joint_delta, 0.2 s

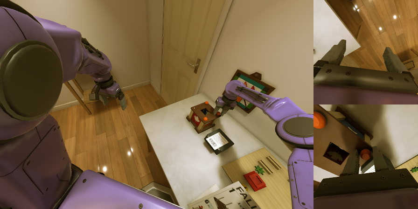R joints 106 14 34 47 -17 -81 -145, 664 -244 156, 0 0 -100, 3 -100 0, 36. L joints 170 -19 -24 121 44 -70 -16, 401 330 329, 0 0 -100, 0 100 0, 94. Torso joints 799. Base. Camera 126 24 714, 64 20 -74, 30 -95 0

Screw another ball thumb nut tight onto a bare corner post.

R501497494499507501532478 B500500500
